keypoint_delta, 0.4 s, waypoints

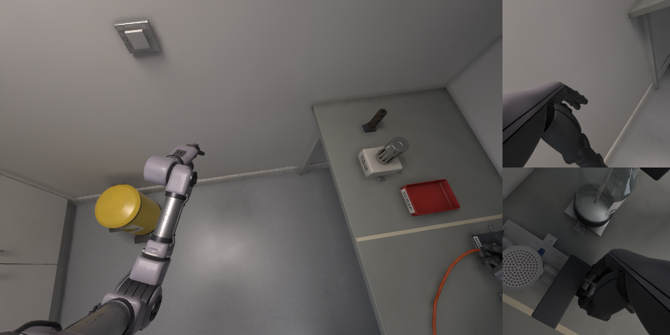R 731 765 46, -2 76 65, 9 64 -76, 8, tips 14 39 123, 22 63 126, 5 61 126, -12 43 55, -28 40 51. L -211 782 337, 0 100 0, -24 0 -97, 96, tips 15 12 123, 26 -105 124, 5 -106 125, -16 -106 122, -40 -102 103. Base. Camera 827, 0 92 39, 100 0 0

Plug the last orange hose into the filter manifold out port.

R502509488500490509498483523t505525488i499479492m500483492r500500500l500500500 L505500501501501500501501500 B500500500
